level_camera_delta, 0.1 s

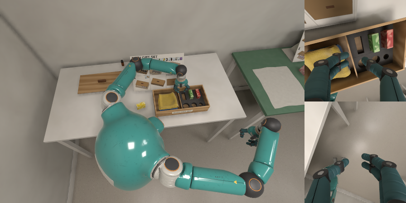R 554 926 270, 0 100 1, 66 1 -75, 30, tips 0 -24 145, 12 23 147, -12 23 147. L 208 972 661, 16 99 2, 97 -15 -17, 30, tips 0 24 146, 12 -23 146, -12 -23 146. Base. Camera 1101, -1 86 50, 100 2 0

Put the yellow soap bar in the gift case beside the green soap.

R500500500500500500501t500500500i500500500m500500500 L438499485501526508499t500500500i500500500m500500500 B500500500
